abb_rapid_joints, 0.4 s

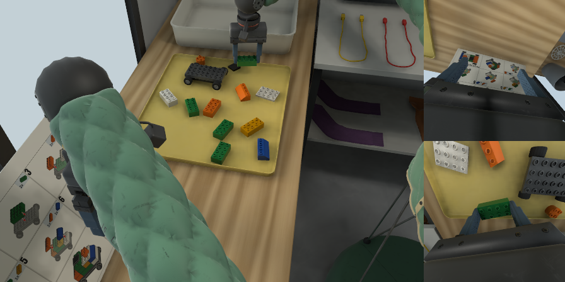R joints 120 70 -118 118 -82 85 -56, 651 -414 65, 0 0 -100, 98 20 0, 62. L joints 119 51 -99 96 109 -101 45, 774 321 288, 0 0 -100, 0 100 0, 110. Torso joints 451. Camera 540 631 780, 15 -67 -73, -98 -20 -3
T_ROB_R: MoveAbsJ [119.9,70.1,-118.2,117.9,-81.5,85.3,-56.2], vmax, fine, tool0;
T_ROB_R: g_MoveTo 62.3;
T_ROB_L: MoveAbsJ [118.5,51.2,-99.0,95.6,108.8,-101.3,45.0], vmax, fine, tool0;
T_ROB_L: g_MoveTo 110.0;
Set_torso [450.8];

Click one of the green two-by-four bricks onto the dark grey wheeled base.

T_ROB_R: MoveAbsJ [118.3,60.8,-118.5,107.5,-78.4,82.6,-46.5], vmax, fine, tool0;
T_ROB_R: g_MoveTo 50.0;
T_ROB_L: MoveAbsJ [118.6,51.2,-99.0,95.8,108.8,-101.3,45.1], vmax, fine, tool0;
